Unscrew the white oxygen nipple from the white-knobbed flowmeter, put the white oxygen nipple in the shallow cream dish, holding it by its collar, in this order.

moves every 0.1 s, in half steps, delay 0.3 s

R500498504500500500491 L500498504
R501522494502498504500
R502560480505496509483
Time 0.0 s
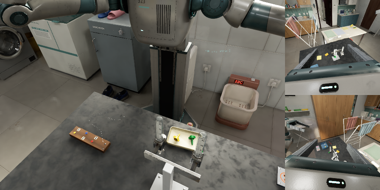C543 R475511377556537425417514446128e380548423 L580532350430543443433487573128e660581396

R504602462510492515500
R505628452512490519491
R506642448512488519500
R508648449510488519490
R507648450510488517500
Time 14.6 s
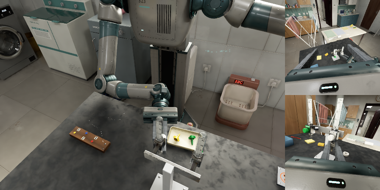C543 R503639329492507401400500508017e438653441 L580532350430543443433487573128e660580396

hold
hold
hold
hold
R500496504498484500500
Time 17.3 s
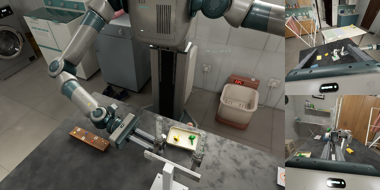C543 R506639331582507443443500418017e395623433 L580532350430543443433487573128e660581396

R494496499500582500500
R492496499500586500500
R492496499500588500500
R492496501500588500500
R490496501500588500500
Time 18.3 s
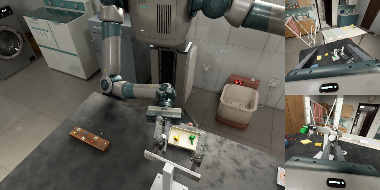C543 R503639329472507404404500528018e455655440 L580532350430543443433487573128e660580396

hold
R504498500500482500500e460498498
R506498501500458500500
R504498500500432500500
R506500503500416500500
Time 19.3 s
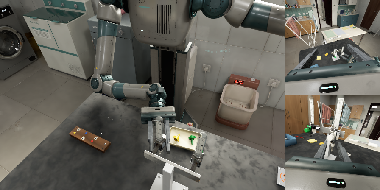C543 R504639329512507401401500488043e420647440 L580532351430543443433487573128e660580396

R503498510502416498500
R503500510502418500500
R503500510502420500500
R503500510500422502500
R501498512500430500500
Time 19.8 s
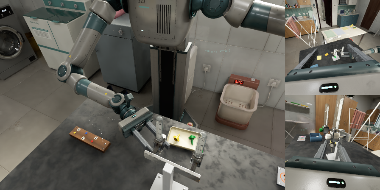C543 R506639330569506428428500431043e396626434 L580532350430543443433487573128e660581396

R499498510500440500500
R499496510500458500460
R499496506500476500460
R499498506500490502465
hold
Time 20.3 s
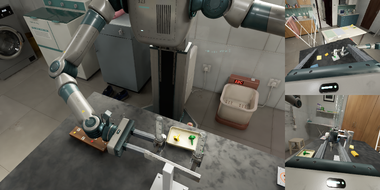C543 R506639331596506471471500404043e401617422 L580532350430543443433487573128e660581396

R500498502500514500500
R500498498500538500500
R498498496500558500500
R496498496500568500500
R496498496500570500500
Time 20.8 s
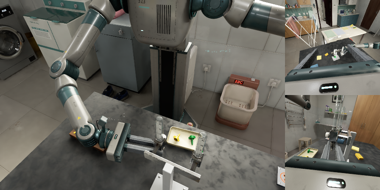C543 R506639332596507474474500403017e400618424 L580532350430543443433487573128e660581396

R494496495500572500500 L502500500
R494496497500572500500e529556531
R496496498500574500500e572594538
R494496497500580500500
R494498497500584500500e659630537
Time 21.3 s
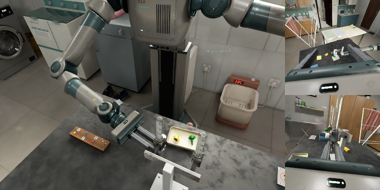C543 R506639330570507429429500430017e396627435 L580532351430543443433487573128e660581396

R492500497500588500500 L499496506
R492500499500578500500
R494504501500562500500
R496504502500540500500 L498498502
hold
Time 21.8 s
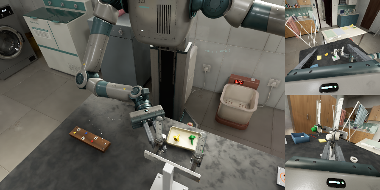C543 R504639329515507401401500485017e428652443 L580532351430543443433487573128e660580396

hold
hold
R500504502502500500500 L498498504
hold
hold
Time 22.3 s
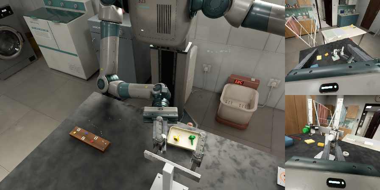C543 R503639329492506401400500508017e441655443 L580532350430543443433487573128e660580396

R500504502502500500527
hold
hold
hold
hold
R500496504498484500500
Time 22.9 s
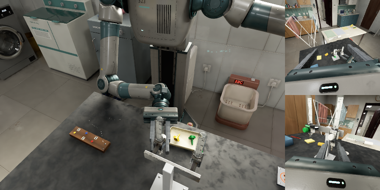C543 R503640329492507401400500508044e441655443 L580532350430543443433487573128e660580396

R504492502498462500500
R504492502498438500500
R506492503500422500500
R506496505500414500500
R507496507500410500500
R507496509500412500500
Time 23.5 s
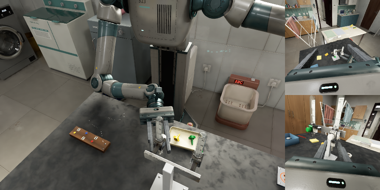C543 R504640329514507401401500486044e422649443 L580532351429543443433487573128e660580396

R507496511502414500500
R503496510502422500500
R501496510502434500500
R497496508500452500460 L500498504
R499496506500474500460
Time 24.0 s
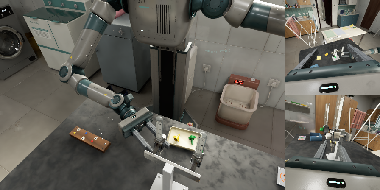C543 R506640330569507428428500431044e396626434 L580532350430543443433487573128e660581396

R500498504500490500473
hold
hold
hold
Re506510503
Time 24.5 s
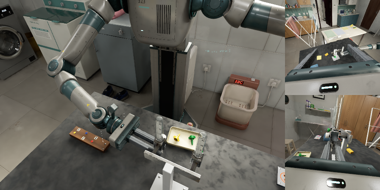C543 R506639331586507449449500414017e394619430 L580532350429543443433487573128e660581396

R500498504500504500500
R498498500500524500500
R496498498500546500500
R496496498500566500500
R494496497500574500500e552582540
R494498497500578500500
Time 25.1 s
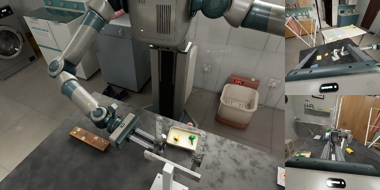C543 R506639331581507442442500418017e395623433 L580532350430543443433487573128e660581396

R494498497500582500500
R492498499500586500500
R492498499500588500500
R492498501502588500500
R490498501502588498500
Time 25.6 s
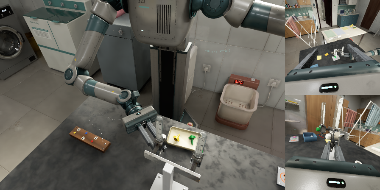C543 R505640329536507407407500464017e415645441 L580532350430543443433487573128e660581396

R492498503502576498500e681518479
R494498503500560500526e638496473
R496498504500536500500
R498496504500518500500 L496496504
hold
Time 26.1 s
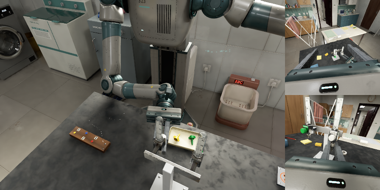C543 R503640329473507404404500528018e455655440 L580532351430543443433487573128e660580396

hold
R502498502500482500500
R504500500500456500500
R504500498500432500500
R506498501500416500500
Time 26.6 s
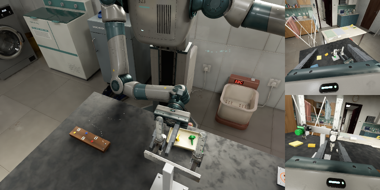C543 R502639330461507408408500539043e459654439 L580532351430543443433487573128e660580396

R510496503500408500500
R512496505500404500500
R511496507500406498500
R509496507500408498500e334376468
R507498509500412500500e371378462
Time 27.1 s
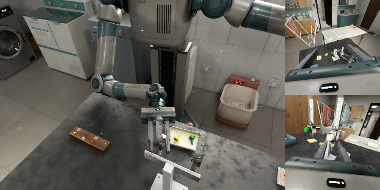C543 R504640329512507401401500488043e421648441 L580532351430543443433487573128e660580396

R503498508500416500500
R503500510502420500500
R503498510502422500500
R503498512502422502500
R501498512500428502500
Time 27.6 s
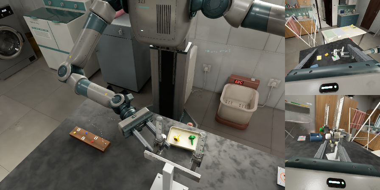C543 R506639330569506428428500431043e396626435 L580532350430543443433487573128e660581396

R499498510500438500500
R499498508500456500460
R499496506500476500460
R499496506500492500461
R498496504500498500500
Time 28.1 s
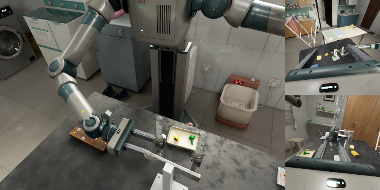C543 R506640331596507472472500404043e401617422 L580532350430543443433487573128e660581396

hold
hold
R498496502500514500500
R498498500500536500500
R496498498500560500500
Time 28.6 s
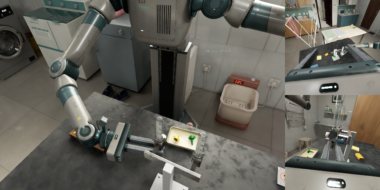C543 R507640332597507479478500402017e403616420 L580532350430543443433487573128e660580396

R496498496500570500500
R494496495500574500500
R494496497500572498500 L502500500
R494496497500574498500e532564536
R494496497500576498500e578600543
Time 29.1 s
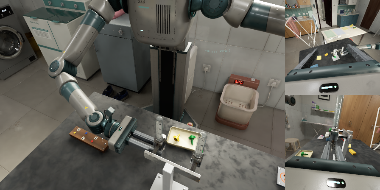C543 R506640331584507446446500416017e395623432 L580532351430543443433488573128e660581396

R494496497500582500500e624626543
R492498499500586500500
R492498499500588500500
R492500501500576498500
R494502503500560498500 L500498504
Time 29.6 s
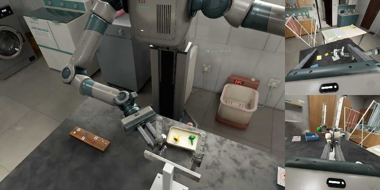C543 R505640329540507409408500460017e413644441 L580532350430543443433487573128e660581396

R496504504500538498500
hold
hold
hold
hold
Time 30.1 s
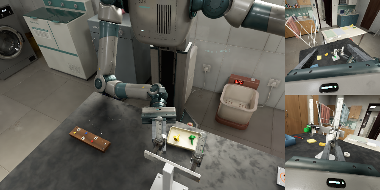C543 R503640329493506400400500507017e441655444 L580532351429543443433487573128e660580396

R500504504502500500527
hold
hold
L498496504
hold
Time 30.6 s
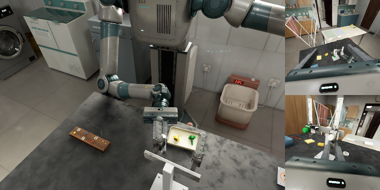C543 R503640329492507401400500508041e441655444 L580532351430543443433487573128e660581396

R500494504500484500500
R504492502500460500500
R504490502498436500500
R506492503498420500500
R508494505500414500500
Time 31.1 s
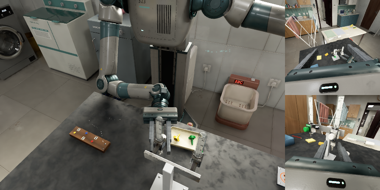C543 R504640329500508400400500500044e435654444 L581532350429543443433487573128e660580396

R507496507500410500500
R507498509500412498500
R505498511500414498500
R503496510502422500500
R501494510502436500500
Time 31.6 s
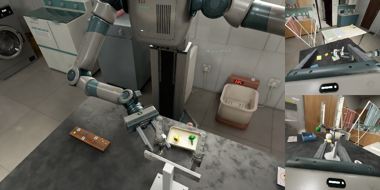C543 R506640329556507418417500444044e402635439 L580532350430543443433487573128e660581396

R499496508502456500460
R499498508500476500460
R500496504500490500464
hold
hold
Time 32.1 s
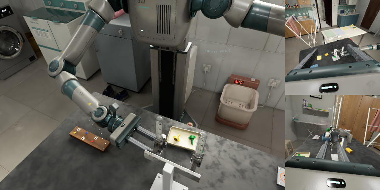C543 R506640331585507448448501415018e395620430 L580532350430543443433487573128e660581396

hold
Re506508503
R500498502500506500500
R498498500500526500500
R496496498500550500500
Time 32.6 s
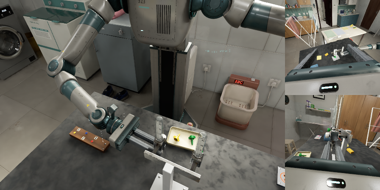C543 R506640331586507449449501414017e395620430 L580532350430543443433487573128e660581396

R496496498500568500500
R494496497500574500500e556588542
R494498497500578500500
R494498497500582500500
R492498499500586500500
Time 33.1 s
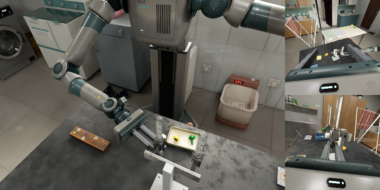C543 R505640330562507421421500438017e398630437 L580532351430543443433487573128e660581396

R492498499500586500500
R492498501500586500500
R492498501502586500500
R492498503502576500500e679514477
R494498503502560500526e627488461
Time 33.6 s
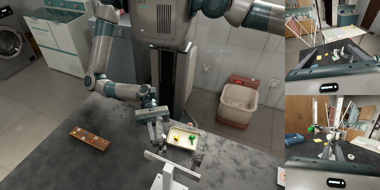C543 R504640329502507400400500498017e433653443 L580532350430543443433487573128e660580396

R496496504500534500500
R500496504500516500500
hold
R502496502500498500500
R502498500500478500500
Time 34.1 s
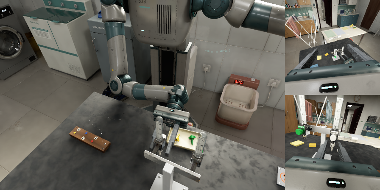C543 R502640330462507408408500538043e459654439 L580532350430543443433487573128e660580396

R504498498500454500500e391498506
R504498498500430500500
R506498501500416500500
R508498503500408500500
R512498505500404500500
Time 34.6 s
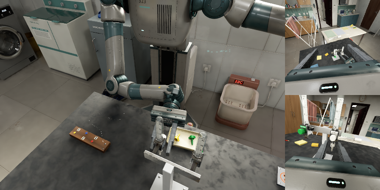C543 R503640329481507402402500519043e446654440 L581532350429543443433487573128e660580396

R511498507500406500500
R509498509500408500500e342380473
R507498511500412500500e381386469
R505496511500416500500
R503498510502420500500
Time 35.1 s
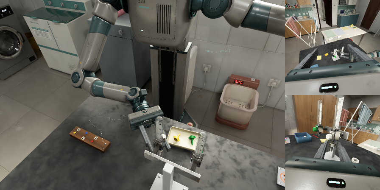C543 R505640329545507411411500455043e405637438 L580532350430543443433487573128e660581396

R503500510502422500500
R501500510502422500500
R501498510500430500500
R499498510500440500460
R499496510500458500460
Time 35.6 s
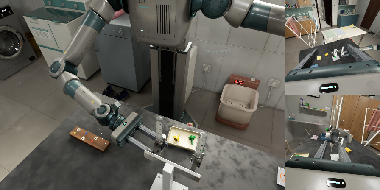C543 R507640331587507451451500413043e396621430 L580532350430543443433487573128e660581396

R499496506500478500471
R498496504
hold
R498496502500516502500
R498496500500538502500
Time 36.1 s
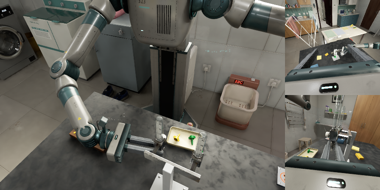C543 R507640332597507479479500402017e403617420 L580532350430543443433487573128e660580396

R496498498500560500500
R494496495500570500500
R494496497500572500500
R494494497500570500500
R494494497498570498500e527556531
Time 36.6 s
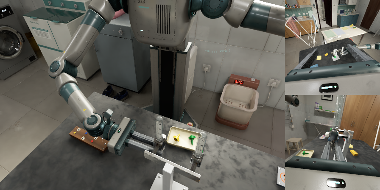C543 R506640331587507451451500413017e396621430 L580532351430543443433488574128e660581396

R494494497498574500500e569590536
R494496499500580500500e616620541
R492496499500586500500
R492498499500588500500
R492500501500578500500
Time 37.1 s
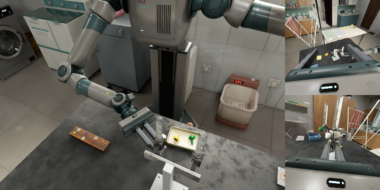C543 R505640329547507412412500453017e404637438 L580532350430543443433487573128e660581396

R494502503500562500500
R496502504500538500500
R498502504500520500500
hold
hold
